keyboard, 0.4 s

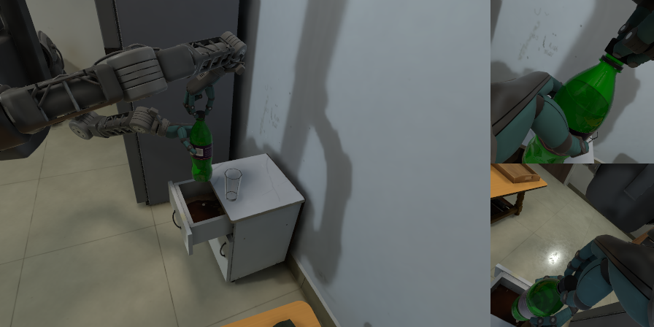R -109 440 831, 0 100 1, -90 0 -43, 23, tips 16 27 124, 25 64 126, 6 66 126, -10 43 55. L -103 569 820, 70 41 -58, -63 -1 -77, 65, tips 15 -8 124, 20 -87 126, 3 -89 125, -13 -89 121. Base. Camera 766, 5 61 79, 100 -9 0

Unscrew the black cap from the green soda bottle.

R> z22 thumb -1 -18 2 index 1 18 0 middle 0 16 1 ring 0 -1 4 L> x15
